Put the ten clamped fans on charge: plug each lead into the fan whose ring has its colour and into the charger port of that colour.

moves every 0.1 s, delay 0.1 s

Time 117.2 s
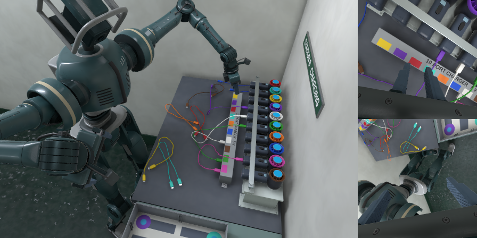C543 R444640357505581559469558424110e372612346 L570713520529596499510496401028e504625564

L504505528498483497500e484543522
L502507534499480497500e480543520
L499509540500478498500e478543516
L495510543500476498500e477543513
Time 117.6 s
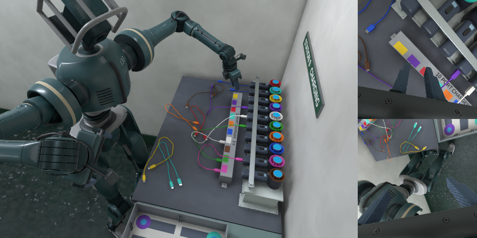C543 R444640357505581559469558424110e372612346 L571716535532594507540493409028e494648575

L490512546500475499500e474543510
L484515549500474500500e472543507
L481515547500474500500e473540503
L476517545501474501500e474536500
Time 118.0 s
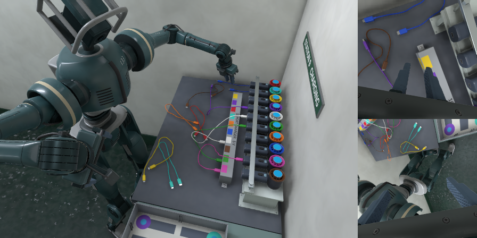C543 R444640357505581559469557424110e372612346 L565722556528594518572492431028e482667579

L473517541502475502500e476532498
L472517536502477503500e478529496
L472516530501480503500e481525495
L475513524501483503500e484519495
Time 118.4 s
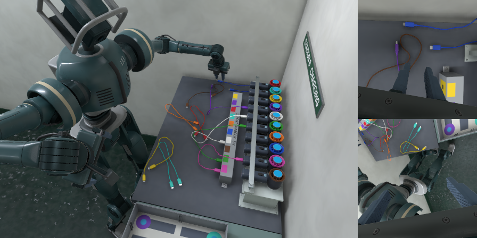C543 R444640357505581559469557424110e372612346 L553729572516595528591496460028e472680577

L479511518501487503500e488514495
L485507512501491502500e493510496
L492504506501495501500
L497501502
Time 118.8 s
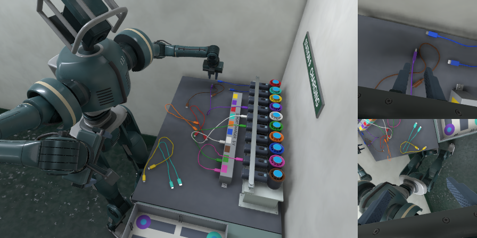C543 R444640357505581559469557424110e372612346 L546733578509595531596500473028e468684576

hold
hold
L501501500
L501507501
L501515503500500501500
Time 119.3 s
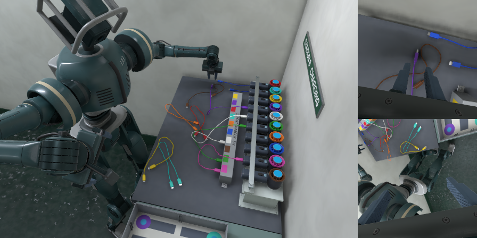C543 R444640357505581559469557424110e372612346 L546733578509595531596500474028e468685576

L500524505
L500530506
L500525505
L500516503
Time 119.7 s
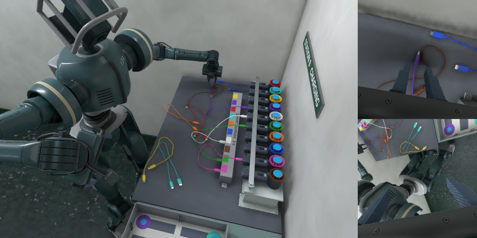C543 R444640357505581559469557424110e372612346 L546744580508595531596501474028e468687574

L500507501
hold
hold
L505504501502501509488
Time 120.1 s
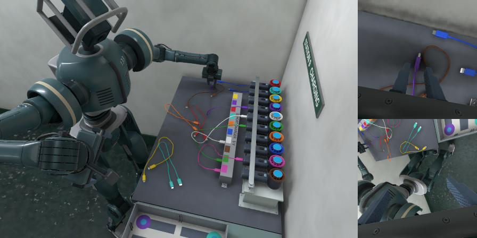C543 R444640357505581559469557424110e372612346 L546747581508595531596501474028e468688573

L509507502504501518500
L512506503505500522500
L509505504505499519500e544489483
L505503504504500511500
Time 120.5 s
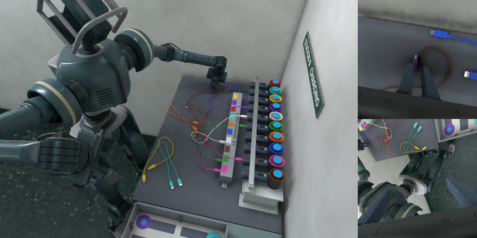C543 R445640357505581559469557424110e372612346 L549749581488592536594523473016e483685569

L501504503502500505500
L500506500
L499505500
L495503501
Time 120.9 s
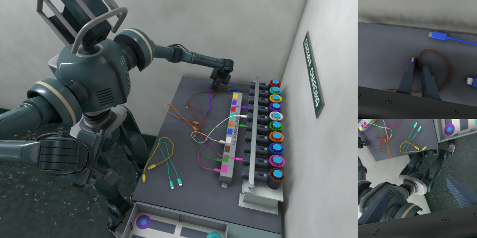C543 R444640357505581559469557424110e372612346 L551751583477589539591534475016e490684565

L491501502
L489502503
L489505503
L491506502
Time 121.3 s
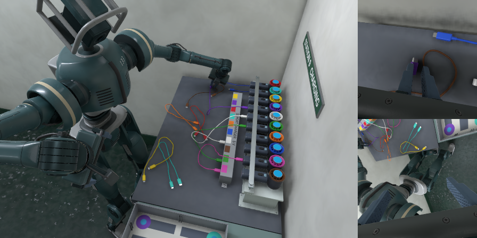C543 R444640357505581559469557424110e372612346 L547751583477589540591534475017e487683568

L493505501
L492501499
L492501497498500494500
L495505498495500483500e463505514
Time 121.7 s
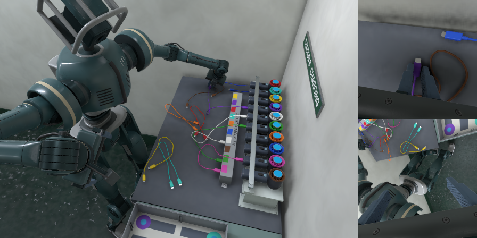C543 R445640357505581559469557424110e372612346 L543753584478590539591533475016e482683571

L497507499493500476500
L497505501495500480500
L498504501497500488483
L499503501499500495500
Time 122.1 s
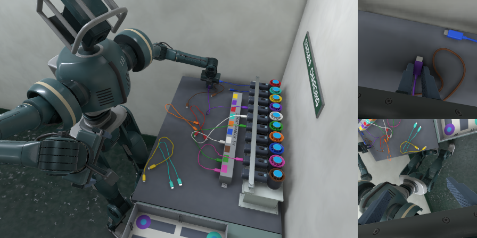C543 R444640357505581559469558424110e372612346 L543754583504595532596505473017e468686575

hold
hold
hold
hold
L498498497500500500500
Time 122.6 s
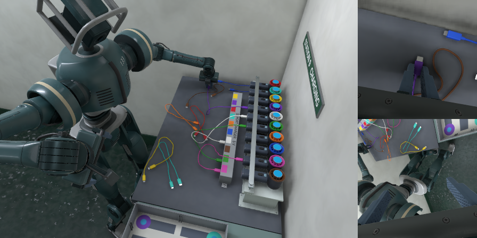C543 R444640357505581559469557424110e372612346 L542754583509595531596500473014e465687575

L497491491
L498477484500505500500
L500466479500512500500
L508463471500524500500e502483509
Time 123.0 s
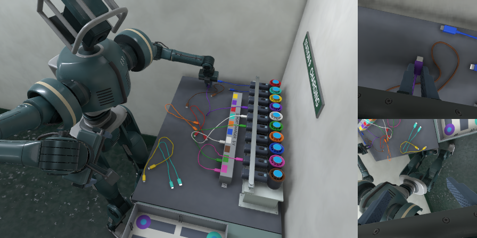C543 R444640357505581559469557424110e372612346 L542745577512595530594499465014e462684577

L517465463500534501500e508480509
L521468458500540501500e513481507
L522471455500542500500e515482506
L522475453500543499500e518482504
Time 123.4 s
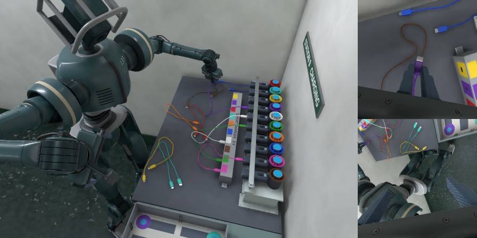C543 R445640357505581559469557424110e372612346 L548732562524595521566500425014e466678580

L521480451500543500500
L519493451500543500500
L517508454500541500500
L512527468500534500500
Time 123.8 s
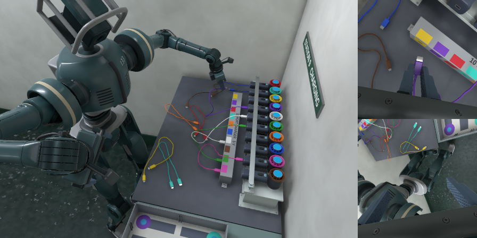C543 R444640357505581559469557424110e372612346 L558728538532595500500500400014e478668580

L508540484499526499500e516491496
L505541495499515499500
L503533500
L503522500500501500500
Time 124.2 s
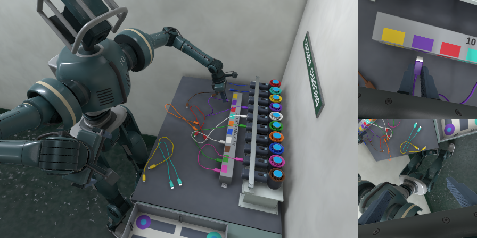C543 R444640357505581559469557424110e372612346 L560743534531595491475500403014e484666578

L502513499
L501506500
hold
L500501500
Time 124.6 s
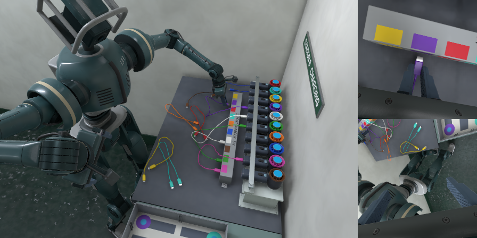C543 R444640357505581559469557424110e372612346 L561747534531595491474500403014e485668577

hold
hold
hold
hold
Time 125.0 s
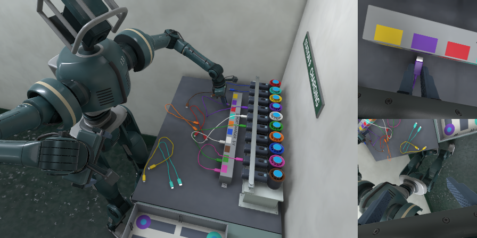C543 R444640357505581559469557424110e372612346 L561747534531595491475500403014e485668577

hold
L502500500
L505501499500499500500
L505501499
L504500499
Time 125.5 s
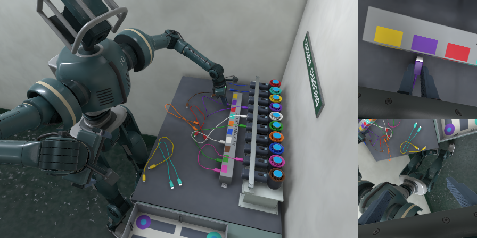C543 R444640357505581559469557424110e372612346 L562747533531595492475500403014e486669576

L505500499
L507500498500500499500
L509500498
L512500498
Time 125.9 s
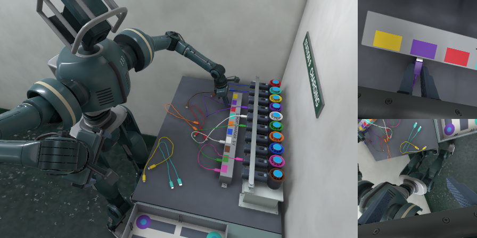C543 R444640357505581559469557424110e372612346 L563747533531595492475500403014e487671575

L513500498499500498500
L513501498499500496500
L512501498
hold
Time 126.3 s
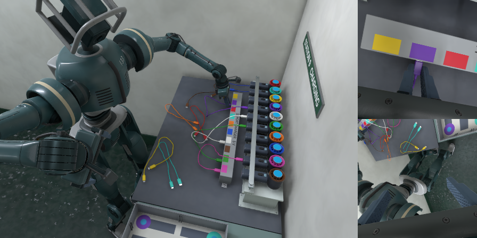C543 R444640357505581559469558424110e372612346 L565747533531595492475500403014e487672574

hold
L505500500500500498500
L500500501500500499500
L499500500
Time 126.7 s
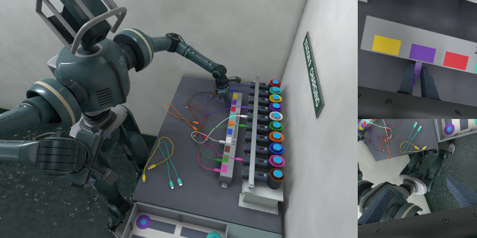C543 R444640357505581559469557424110e372612346 L565747533531595492475500403014e487672574

L500500500500500500500
L500500500
hold
hold
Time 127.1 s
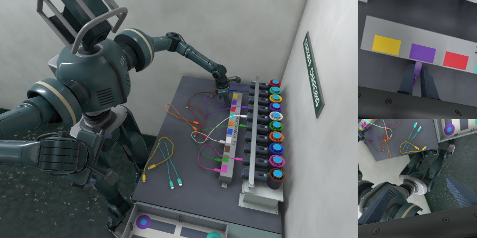C543 R444640357505581559469557424110e372612346 L565747533531595492475500403014e487671574

hold
hold
L499501501
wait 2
L499501501500500500510
L498501501500500500507
hold
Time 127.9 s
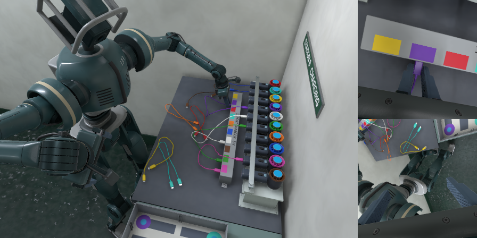C543 R444640357505581559469557424110e372612346 L564748533531595492475500403021e487671575

hold
L499495500500500500504
L497488501
L494478501500503500500e496483508
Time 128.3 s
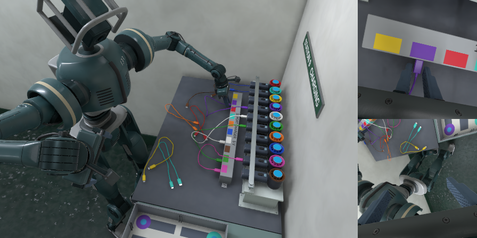C543 R445640357505581559469557424110e372612346 L564746533531595492475500403025e487670575

L489468500500509500500e487489510
L484462501501515500500e477499511
L476462504501526499500
L466469506501536498500
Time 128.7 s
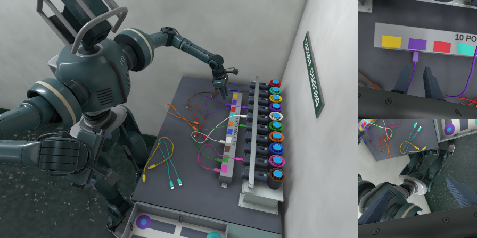C543 R444640357505581559469557424110e372612346 L558732534530595487459500409025e481666579

L455490509501540497500e450523506
L448511511500542497500e448527500
L445520511500543498500e449528494
L444522511499543498500e453527489
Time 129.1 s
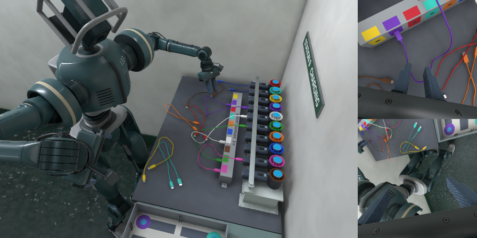C543 R444640357505581559469557424110e372612346 L536730539519593470411503455025e455678581

L445522511499542498500e458524487
L447523511499540498500e464516488
L454524510499532499500e471511489
L464524509500523500500e477512488
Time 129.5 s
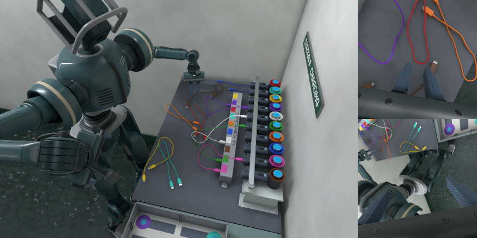C543 R444640357505581559469557424110e372612346 L513740544501592461401506510025e439686576

L479520505500512500500
L492514501500504500500
L498507500
L500502500
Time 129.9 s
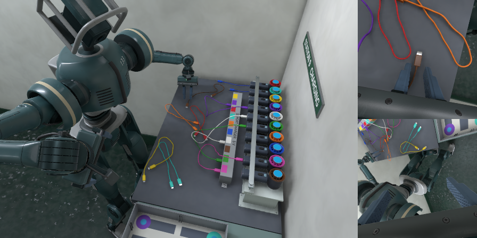C543 R444640357505581559469557424110e372612346 L507746545497592461402506521025e435688574

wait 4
L501500500
hold
L501500499
hold
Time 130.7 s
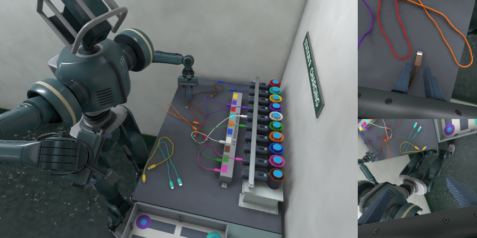C543 R444640357505581559469557424110e372612346 L508746545497592461402506521025e435688574

hold
L500501500
L499506496501500502500
L499513492502500503500
L499516492503500503500
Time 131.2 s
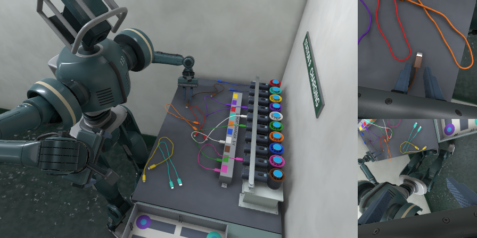C543 R444640357505581559469557424110e372612346 L508749543495593463402503521025e437689574

L499515494502500503500
L499512497501500502500
L500508499501500501475
hold
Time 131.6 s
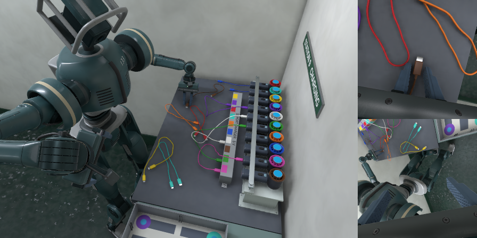C543 R444640357505581559469557424110e372612346 L507754541492593465402500521025e439690573

hold
hold
hold
hold
L503495501
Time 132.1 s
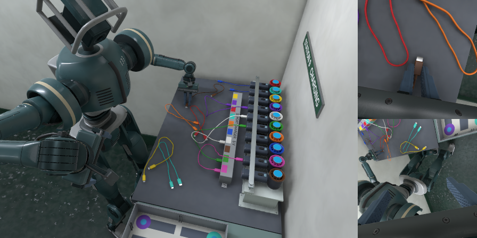C543 R444640357505581559469557424110e372612346 L507754541492593465402499521014e439690573

L504487500500499499500
L506474486500496500500
L508465469499492500500
L510462455499487500500
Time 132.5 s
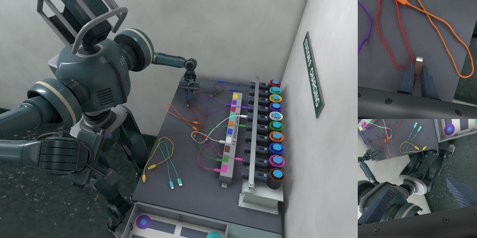C543 R444640357505581559469557424110e372612346 L510744535495593465401500515014e440690574

L510464448500482500500
L510465445500479500500e522516490
L510465443499478500500
L510466444499477500500
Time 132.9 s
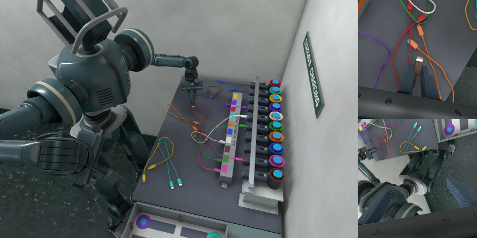C543 R444640357505581559469557424110e372612346 L514728512505594465401500486014e450695570

L510467444499477501500
L510467445498478501500
L510467446499478500500e570492484
L509471452499480500500e570483482
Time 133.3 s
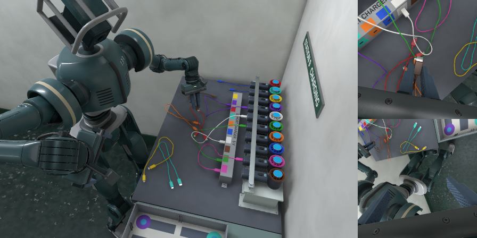C543 R444640357505581559469557424110e372612346 L517716490515593468409500458014e468699564

L508476458499482501500
L509479458498483501500
L513480452499481501500e545507438
L517485448499480501500e546493440
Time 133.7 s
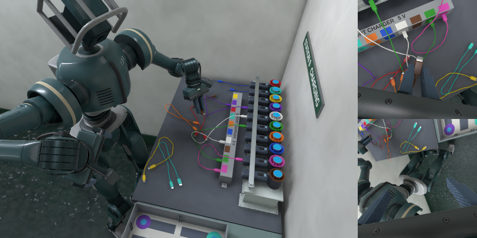C543 R444640357505581559469557424110e372612346 L522704468524594474427500432014e499697542

L524506454500479500500e536483462
L530531467499478500500e520485484
L530549483499477500500e502500495
L526558494499478500500e490513498
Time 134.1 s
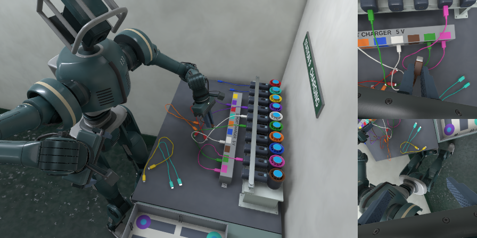C543 R444640357505581559469557424110e372612346 L532712453530594483450500414014e509692531

L518562498499481500500
L512560500499485499500
L506551499500491499500
L503541498500496500500
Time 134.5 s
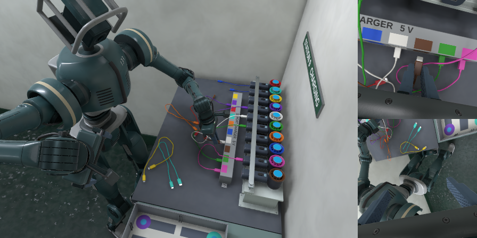C543 R444640357505581559469557424110e372612346 L539739452535593491474500403014e502700529

L502527497e489511496
L502516497
L501507498
hold
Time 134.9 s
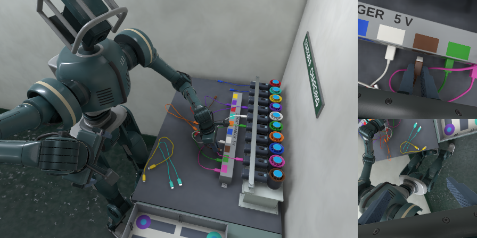C543 R444640357505581559469557424110e372612346 L540747451534593491475500403014e499703527

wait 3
L500500499
L500500498
L499500497
L499501498
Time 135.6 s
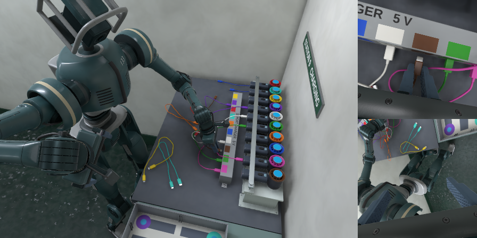C543 R444640357505581559469557424110e372612346 L539747450534593491475500403014e499703527

hold
hold
hold
L503500500
L505500500
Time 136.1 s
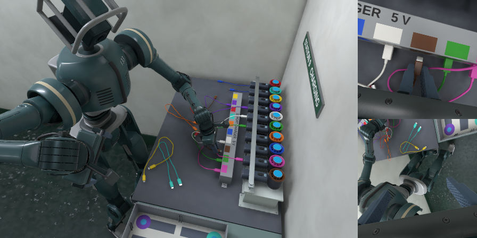C543 R444640357505581559469557424110e372612346 L539747450534594491475500403014e499703526

L506499500
L505499499
L505500499
L506500498500500499500
